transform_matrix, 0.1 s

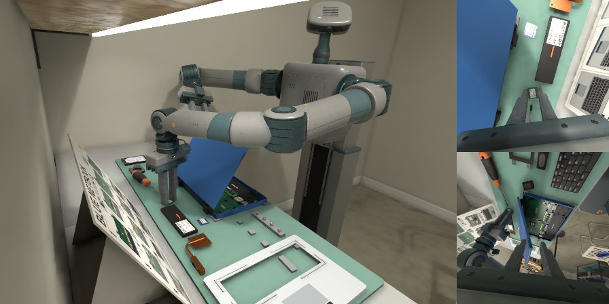R 500 -128 213, 13 71 -69, -98 0 -19, 38. L 684 -11 22, 0 0 -100, 92 40 0, 26. Base. Camera 955 699 462, -54 -77 -34, -83 55 6
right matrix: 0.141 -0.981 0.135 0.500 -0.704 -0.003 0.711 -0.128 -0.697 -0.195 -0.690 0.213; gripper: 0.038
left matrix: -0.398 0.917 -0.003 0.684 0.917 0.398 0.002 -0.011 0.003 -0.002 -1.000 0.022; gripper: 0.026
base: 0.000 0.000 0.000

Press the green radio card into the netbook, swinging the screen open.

right matrix: 0.141 -0.981 0.135 0.500 -0.704 -0.003 0.711 -0.128 -0.697 -0.195 -0.691 0.213
left matrix: -0.398 0.917 -0.003 0.684 0.917 0.398 -0.001 -0.008 0.000 -0.003 -1.000 0.053; gripper: 0.000
